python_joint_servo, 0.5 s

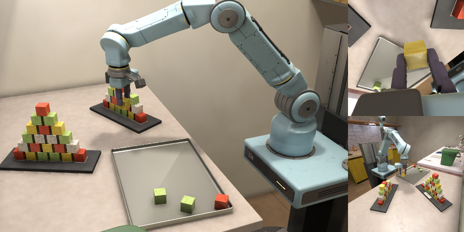R joints 4 36 -21 79 -9 79 1, 612 -161 1025, 1 0 -100, -76 -65 -1, 30. Torso joints 490. Base. Camera 865 959 1543, -32 -83 -45, -93 36 0
arm.servo_j([0.063, 0.627, -0.370, 1.385, -0.152, 1.375, 0.012])
arm.gripper.move(0.030)
torso.move(0.490)
base.move(0.000, 0.000, 0.000)

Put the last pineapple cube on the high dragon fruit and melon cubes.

arm.servo_j([0.241, 0.629, -0.418, 1.328, -0.166, 1.461, -0.062])
